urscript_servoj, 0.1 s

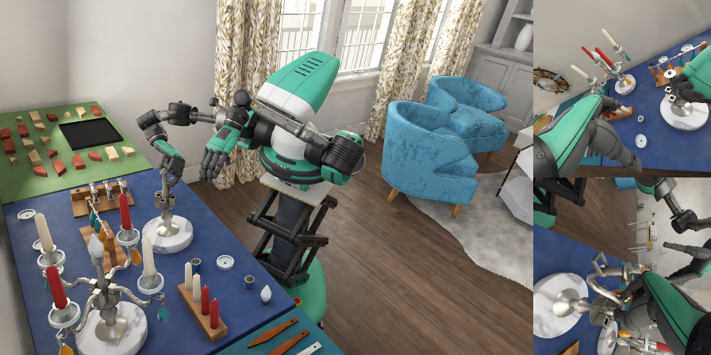R joints 92 74 -61 106 127 -68 -96, 523 -210 210, 58 27 -77, -40 92 2, 3, tips 15 34 124, 16 58 125, 7 45 63, -10 43 55, -22 42 50. L joints 132 17 -81 97 83 -97 79, 481 -48 307, 0 0 -100, -100 0 0, 96, tips 15 12 123, 21 -106 124, 4 -106 125, -13 -107 122, -28 -104 102. Torso joints 164. Base. Camera 1237 570 891, -74 -43 -52, -55 83 9
servoj([1.6023, 1.2861, -1.0687, 1.8550, 2.2161, -1.1842, -1.6837]) # right
rq_move(247) # right
set_thumb([0.015, 0.034, 0.124]) # right
set_index([0.016, 0.058, 0.125]) # right
set_middle([0.007, 0.045, 0.063]) # right
set_ring([-0.010, 0.043, 0.055]) # right
set_little([-0.022, 0.042, 0.050]) # right
servoj([2.3071, 0.3031, -1.4176, 1.6945, 1.4508, -1.6968, 1.3736]) # left
rq_move(0) # left
set_thumb([0.015, 0.012, 0.123]) # left
set_index([0.021, -0.106, 0.124]) # left
set_middle([0.004, -0.106, 0.125]) # left
set_ring([-0.013, -0.107, 0.122]) # left
set_little([-0.028, -0.104, 0.102]) # left
set_torso([0.164])
set_base([0.000, 0.000, 0.0000])

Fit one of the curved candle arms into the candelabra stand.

servoj([1.5911, 1.2886, -1.0711, 1.8577, 2.2143, -1.1765, -1.6923]) # right
rq_move(255) # right
set_thumb([0.019, 0.062, 0.112]) # right
set_index([0.021, 0.030, 0.111]) # right
set_ring([-0.010, 0.044, 0.055]) # right
